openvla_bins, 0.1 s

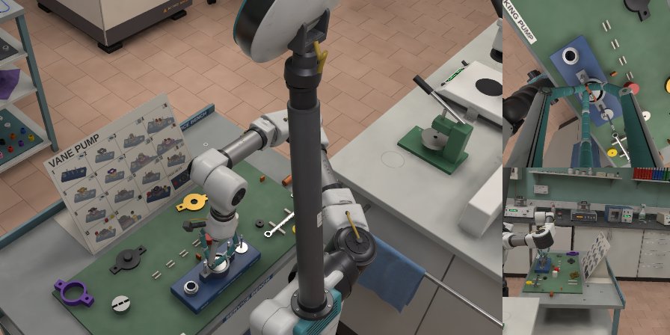R -97 247 1539, -14 69 71, 23 -68 70, 4, tips 0 -7 199, 10 6 200, -6 3 199. Camera 1375, 5 -70 -72

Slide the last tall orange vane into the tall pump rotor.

128 128 128 128 128 128 0 128 128 128 128 128 128 128 128 128
